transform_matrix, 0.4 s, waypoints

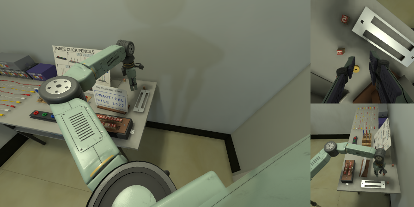R 817 -131 867, -1 0 -100, -100 3 1, 30. Base. Camera 228 -32 1344, 61 -27 -75, -41 -91 0
matrix: -0.031 -0.999 -0.011 0.817 -1.000 0.031 -0.001 -0.131 0.001 0.011 -1.000 0.867; gripper: 0.030
base: 0.000 0.000 0.000

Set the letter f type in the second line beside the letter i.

matrix: -0.005 -1.000 0.000 0.879 -1.000 0.005 0.004 -0.136 -0.004 0.000 -1.000 0.836
